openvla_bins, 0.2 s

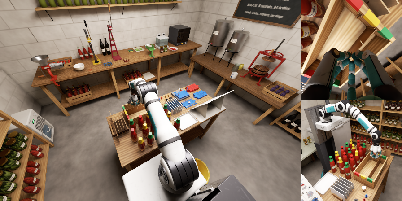R -158 36 1128, -3 68 73, -19 -72 67, 14, tips 0 -17 145, 13 -5 145, 8 11 145, -8 11 145, -13 -4 145. Base. Camera 1010, 0 -70 -72

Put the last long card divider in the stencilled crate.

110 141 116 127 149 149 34 128 127 130 133 126 130 131 132 131 126 132 130 123 126 130 128 128 128
